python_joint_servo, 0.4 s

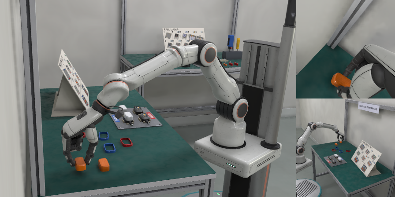R joints 8 34 74 -30 44 18, 816 -128 848, -1 -1 -100, 90 -44 0, 14, tips 21 40 176, 22 88 178, 9 62 98, -14 57 86, -30 57 78. Torso joints 341. Base. Camera 1451 838 1459, -67 -67 -31, -72 70 4
arm.servo_j([0.136, 0.597, 1.291, -0.530, 0.773, 0.311])
arm.gripper.move(0.014)
arm.move_thumb(0.021, 0.040, 0.176)
arm.move_index(0.022, 0.088, 0.178)
arm.move_middle(0.009, 0.062, 0.098)
arm.move_ring(-0.014, 0.057, 0.086)
arm.move_little(-0.030, 0.057, 0.078)
torso.move(0.341)
base.move(0.000, 0.000, 0.000)

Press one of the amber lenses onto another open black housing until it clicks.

arm.servo_j([0.222, 0.390, 1.519, -0.447, 0.725, 0.203])
arm.gripper.move(0.000)
arm.move_thumb(0.026, 0.084, 0.159)
arm.move_index(0.030, 0.046, 0.159)
arm.move_middle(0.009, 0.062, 0.091)
arm.move_ring(-0.015, 0.059, 0.080)
arm.move_little(-0.030, 0.059, 0.073)
